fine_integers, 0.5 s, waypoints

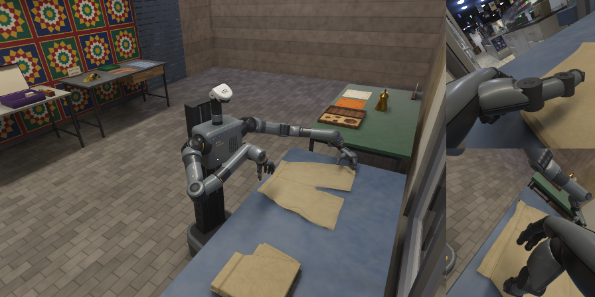R 375 53 133, 0 1 -100, -24 97 1, 63, tips 17 7 124, 27 86 125, 6 86 124, -16 86 121. L 597 630 8, 26 -26 -93, -96 -1 -27, 25, tips 108 -20 79, 26 -78 125, 6 -44 75, -13 -40 67. Base. Camera 1268 -963 1071, -67 55 -49, 65 76 -5
37525,5332,13269,-3787,31148,116,6252,1696,707,12361,2711,8577,12464,560,8641,12446,-1610,8617,12111,59721,62959,798,-21523,21993,-5838,2496,10835,-1968,7884,2641,-7838,12467,560,-4391,7506,-1309,-4011,6677,0,0,0

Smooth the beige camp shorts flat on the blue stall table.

37517,5306,13284,-3788,31150,120,6230,1674,658,12346,2752,8577,12463,560,8606,12412,-1648,8658,12050,59663,63453,636,-21532,21993,-5799,2468,10843,-1962,7871,2655,-7830,12465,560,-4339,7552,-1297,-4012,6666,-15,0,1
